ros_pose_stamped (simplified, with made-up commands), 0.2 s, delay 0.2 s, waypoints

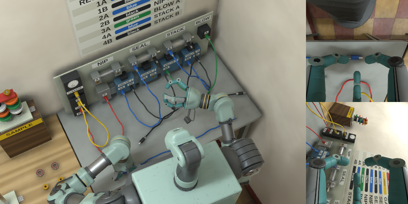R 477 -137 322, 59 81 0, 22 -17 96, 41, tips 0 -29 133, 25 14 132, -25 14 132. L 343 106 45, 0 0 -100, -57 82 0, 42, tips 0 29 133, 25 -15 133, -25 -14 133. Base. Camera -330 243 1761, 47 -19 -86, -39 -92 -1
right_pose: {position: {x: 0.4775, y: -0.1365, z: 0.3219}, orientation: {x: 0.312, y: 0.633, z: 0.697, w: 0.124}}
right_gripper: {position: 0.0411}
right_thumb: {thumb_x: 0.0000, thumb_y: -0.0290, thumb_z: 0.1326}
right_index: {index_x: 0.0246, index_y: 0.0139, index_z: 0.1323}
right_middle: {middle_x: -0.0246, middle_y: 0.0141, middle_z: 0.1325}
left_pose: {position: {x: 0.3432, y: 0.1060, z: 0.0447}, orientation: {x: -0.300, y: 0.954, z: -0.001, w: 0.001}}
left_gripper: {position: 0.0420}
left_thumb: {thumb_x: 0.0000, thumb_y: 0.0286, thumb_z: 0.1328}
left_index: {index_x: 0.0252, index_y: -0.0147, index_z: 0.1326}
left_middle: {middle_x: -0.0254, middle_y: -0.0144, middle_z: 0.1326}
base: {forward: 0.0000, left: 0.0000, turn_left: 0.000}

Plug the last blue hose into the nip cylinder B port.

right_pose: {position: {x: 0.4778, y: -0.1363, z: 0.3218}, orientation: {x: 0.313, y: 0.633, z: 0.697, w: 0.124}}
right_gripper: {position: 0.0308}
right_thumb: {thumb_x: 0.0000, thumb_y: -0.0230, thumb_z: 0.1326}
right_index: {index_x: 0.0206, index_y: 0.0119, index_z: 0.1323}
right_middle: {middle_x: -0.0206, middle_y: 0.0121, middle_z: 0.1325}
left_pose: {position: {x: 0.3432, y: 0.1060, z: 0.0247}, orientation: {x: -0.299, y: 0.954, z: -0.001, w: 0.004}}
left_gripper: {position: 0.0421}
left_thumb: {thumb_x: 0.0000, thumb_y: 0.0302, thumb_z: 0.1333}
left_index: {index_x: 0.0251, index_y: -0.0148, index_z: 0.1327}
left_middle: {middle_x: -0.0261, middle_y: -0.0147, middle_z: 0.1326}
base: {forward: -0.0002, left: 0.0001, turn_left: 0.000}
